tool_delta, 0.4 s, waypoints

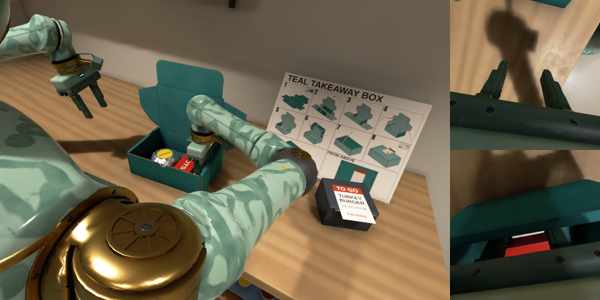R -38 502 557, 0 100 0, -35 0 -94, 49. L -365 351 640, 21 97 10, -35 17 -92, 50. Base. Camera 523, 4 60 80, 100 -6 0

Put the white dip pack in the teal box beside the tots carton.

R500500501500500500514 L500500500500500500460
